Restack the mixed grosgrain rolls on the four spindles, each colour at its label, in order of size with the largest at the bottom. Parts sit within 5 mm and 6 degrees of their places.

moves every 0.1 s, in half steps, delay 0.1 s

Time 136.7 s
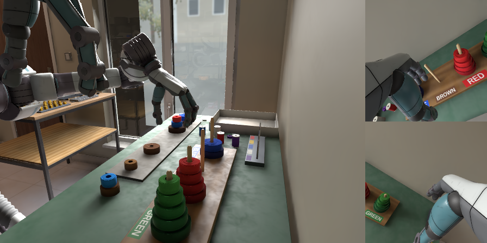C516 R456508328500600500594500466119t521486652i530630654m506630655e351518286 L493556441500600500404500529074t522489653i530395654m506395655e431533557

L499518621500490502500e431504589
L499518621500490502500
L499518621502490500500
L499520621502492500500
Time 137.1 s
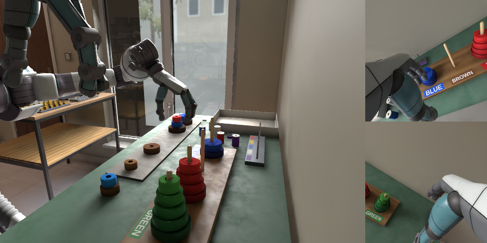C516 R456508328500600500594500466119t521486652i530630654m506630655e351518286 L493560465500600500403500522074t522489653i530395654m506395655e417535574

L499520621500492500500
L499518621500490500500
L497518621500490500500
L497518621500490502500
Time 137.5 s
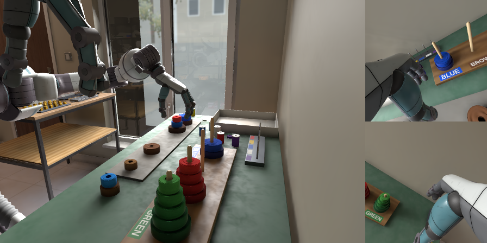C516 R456508328500600500594500466119t521486652i530630654m506630655e351518286 L493564492501600500401501515074t522489653i530395654m506395655e401537588

L499518621500490502500
L499518621500490500500
L499518621502492500500
L498516607502492500500
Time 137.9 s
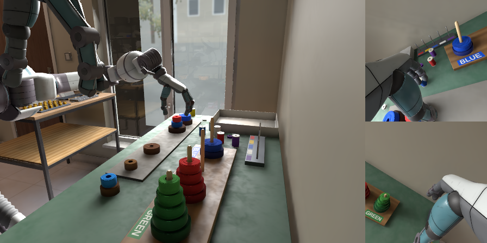C516 R456508328500600500594500466119t521486652i530630654m506630655e351518286 L493568514500600500400500510074t522489653i530395654m506395655e385536598

L499514585500494500500
L501508552500496500500
L501504524
hold
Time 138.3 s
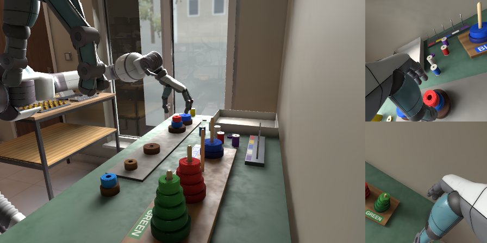C516 R456508328500600500594500466119t521486652i530630654m506630655e351518286 L492570529500600500400500506074t522489653i530395654m506395655e377536601

hold
hold
L499516496t500496500i500502500m500502500
L499534492t500493500i500506500m500505500
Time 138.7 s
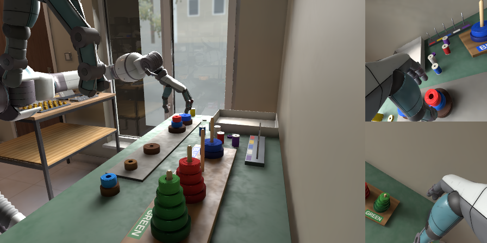C516 R456508328500600500594500466119t521486652i530630654m506630655e351518286 L493570529500600500400500506074t522489653i530395654m506395655e377536601

L499544492t500490500i500509500m500509500
L499540494t500489500i500511500m500511500
L499528496t500490500i500511500m500511500
L500514498t500491500i500511500m500511500
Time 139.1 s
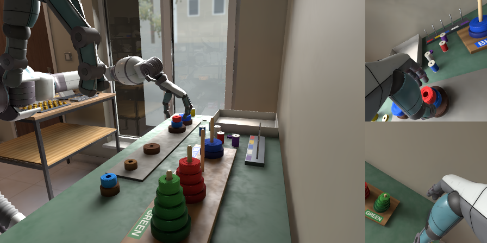C516 R456508328500600500594500466119t521486652i530630654m506630655e351518286 L492578528500600500400500506053t522478653i530405654m506405655e377536601

Lt500491500i500510500m500506500
Lt500497500i500505500m500506500
Lt500500499i500501500m500502499
L500500500t500494498i499503499m500504498
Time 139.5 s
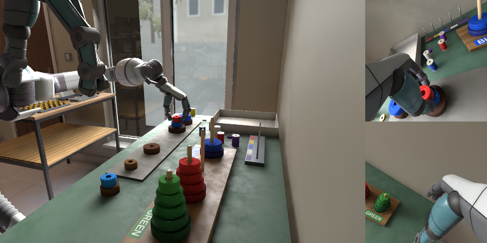C516 R456508328500600500594500466119t521486652i530630654m506630655e351518286 L492579527500600500400500506039t522473654i530415655m506412655e377536601

L500490498t500488497i499506498m500505498
L501476492m500504499
L504458471500502500500i500506499m500506499
L505450445500504500500
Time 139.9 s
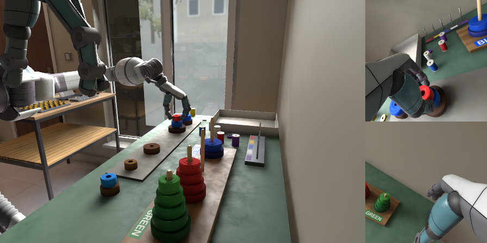C516 R456508328500600500594500466119t521486652i530630654m506630655e351518286 L492576526500600500400500506037t522472653i530416654m505413655e379536600

L508456416500506500500t501488498i500507499
L511468396500508500500t501489498i500506498
L512478386500510500500e583498457
L511480384500510500500i500505499e581490453
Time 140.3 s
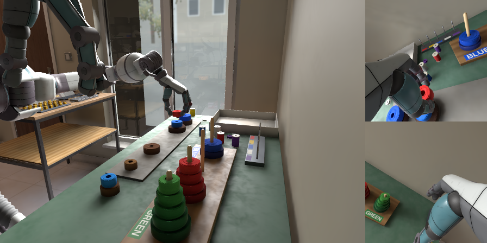C516 R456508328500600500594500466119t521486652i530630654m506630655e351518286 L494568509500600500401500511037t522472653i530416654m505413655e392537593

L511476384500510500500
L510480386500508500500
L512480386500508500500
L512480386500510500500e579494436
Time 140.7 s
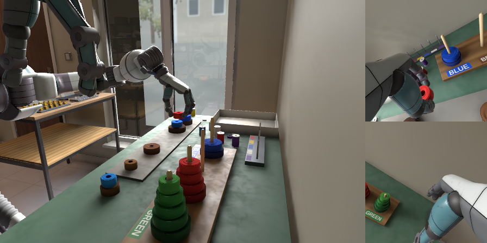C516 R456508328500600500594500466119t521486652i530630654m506630655e351518286 L496563483500600500402500517037t522472653i530416654m505413655e409536582

L511478384500510500500e578490430
L509476384500510498500e575488424
L509476384500508498500e571488422
L510480386500510500500e567490421
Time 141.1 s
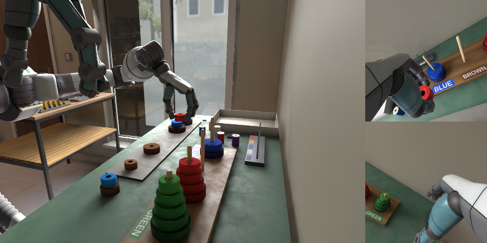C516 R456508328500600500594500466119t521486652i530630654m506630655e351518286 L498559463500600500403500523037t522472653i530416654m505413655e424534567

L512480386498510500500e564486415
L512480386500510500500
L512478386500508498500
L509478384500508498500
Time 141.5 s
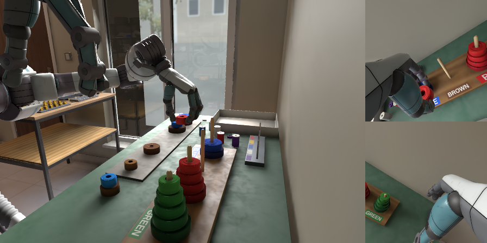C516 R456508328500600500594500466119t521486652i530630654m506630655e351518286 L500555437500600501405500530037t522472653i530416654m505413655e436532549

L509480384498510498500e547484407
L510482386500510500500t500489498e542478404
L512482386500510500500t500488498i500506498m501506498
L511482384498508498500t500489498
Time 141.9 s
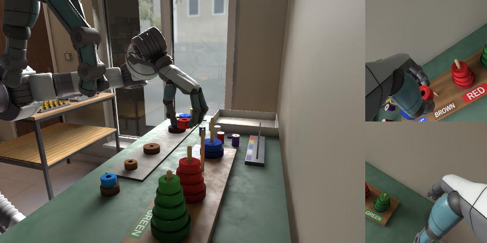C516 R456508328500600500594500466119t521486652i530630654m506630655e351517286 L502551417499600501407499536037t522472653i530416654m505413655e444528529

L511492384498508498500t500487498
L510496388500508498500t500485498i499507499m500507498e524492404
L508502408500508498500t501483497i499508499e516492423
L506504435500506498500e509492446
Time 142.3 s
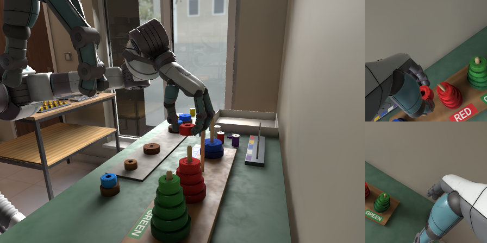C516 R456508328500600500594500466119t521486652i530630654m506630655e351518286 L503549394500600501409499541036t522472653i530416654m506413655e449527510

L504504467t501483496i500510497m501509497
Lt500485497i500508498m501508498
Lt500488497i500506498m501507498
Lt500488498m500507498
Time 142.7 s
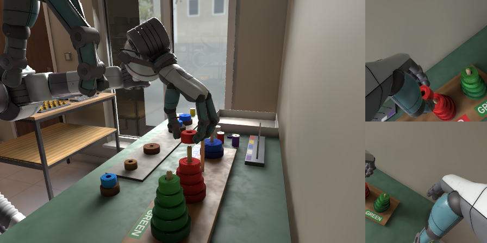C516 R456508328500600500594500466119t521486652i530630654m506630655e351518286 L504550388500600501410500543036t521471653i530417654m506413655e450526506

hold
L500504500
L500510498
L500520500
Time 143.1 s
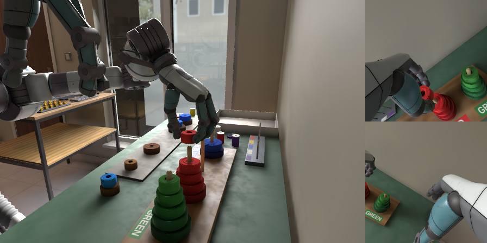C516 R456508328500600500594500466119t521486652i530630654m506630655e351518286 L504551388500600500410500543036t521472653i530417654m505414655e450527506

L500526500
L500540500
L500556500
L500558500
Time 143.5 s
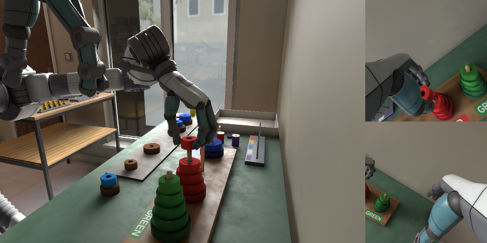C516 R456508328500600500594500466119t521486652i530630654m506630655e351518286 L504558388500600500410500543036t521472653i530417654m505414655e450531507

L500540500
L500516500
hold
hold
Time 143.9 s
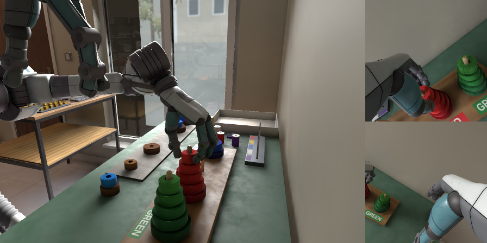C516 R456508328500600500594500466119t521486652i530630654m506630655e351518286 L504564388500600500410500543036t521472653i530417654m505414655e450534508

L500502500
hold
Lt501490498i500504499m500505498
L500500500t500497500i500501500m500502500
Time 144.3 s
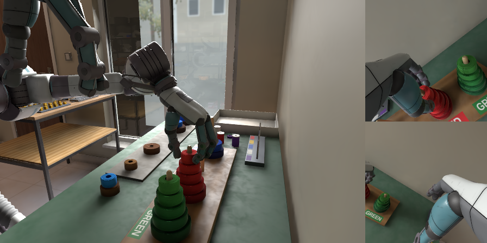C516 R456508328500600500594500466119t521486652i530630654m506630655e351518286 L504564388500600500410500543038t521473653i530416654m505413655e450534508

Lt500501500i500499500m500499500
hold
L500500500t500501500i500499500m500499500
L500498500i500499500m500499500
L500494500t500503500i500497500m500497500e500490500
L501476504t500507499i500492500m500493499e499484504
